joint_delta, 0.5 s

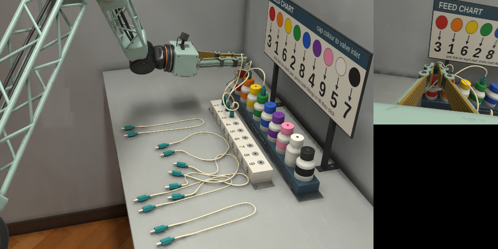R joints 32 51 96 -113 66 -30, 733 -770 1019, 0 -99 -14, -100 0 1, 12. Torso joints 37. Base. Camera -559 -277 1630, 82 -19 -54, -24 -97 -1

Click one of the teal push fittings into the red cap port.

R505484492537447467488
